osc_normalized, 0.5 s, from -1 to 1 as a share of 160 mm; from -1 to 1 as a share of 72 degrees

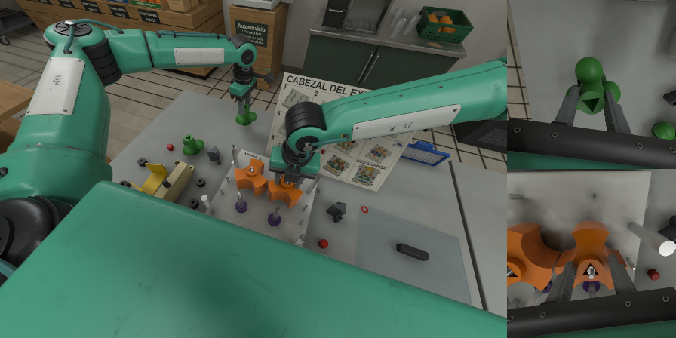R 379 8 949, 0 -1 -100, 11 -99 1, 46. L 663 240 929, 0 0 -100, -98 19 0, 34. Base. Camera 122 23 1389, 51 17 -84, 32 -95 0

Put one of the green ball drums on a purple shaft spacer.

[0.044, -0.249, 0.335, 0.000, 0.001, -0.046, 0.15, -0.223, -0.249, 0.582, 0.003, -0.001, -0.094, 1.00, 0.000, 0.000, 0.000]
